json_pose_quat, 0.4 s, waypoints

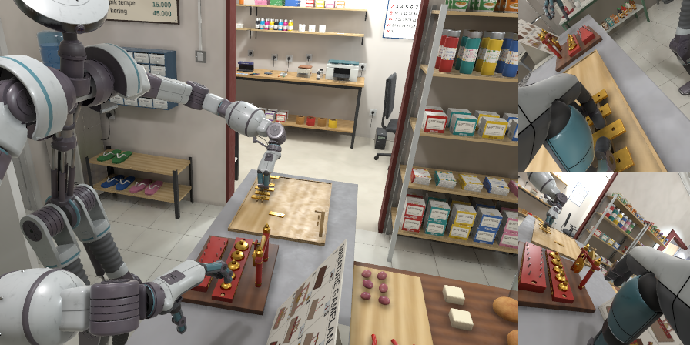R 620 -355 994, 22 43 -87, 37 79 49, 119, tips 21 -14 152, 30 130 154, 6 130 154. L 548 462 879, 0 -4 -100, -6 100 -4, 6, tips 24 -37 133, 27 -73 135, 9 -53 89. Base. Camera 909 -969 1620, -24 88 -41, 96 28 4
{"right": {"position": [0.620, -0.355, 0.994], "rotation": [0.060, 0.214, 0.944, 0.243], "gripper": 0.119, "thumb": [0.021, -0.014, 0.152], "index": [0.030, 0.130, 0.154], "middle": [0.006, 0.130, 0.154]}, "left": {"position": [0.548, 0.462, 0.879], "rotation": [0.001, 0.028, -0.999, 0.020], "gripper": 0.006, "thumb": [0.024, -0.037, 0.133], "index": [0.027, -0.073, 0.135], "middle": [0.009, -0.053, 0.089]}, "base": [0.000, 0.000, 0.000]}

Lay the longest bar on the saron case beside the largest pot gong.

{"right": {"middle": [0.006, 0.130, 0.155]}, "left": {"position": [0.548, 0.461, 0.894], "rotation": [0.001, 0.028, -0.999, 0.021], "gripper": 0.000, "thumb": [0.025, -0.044, 0.130], "index": [0.029, -0.064, 0.131], "middle": [0.009, -0.054, 0.083]}}
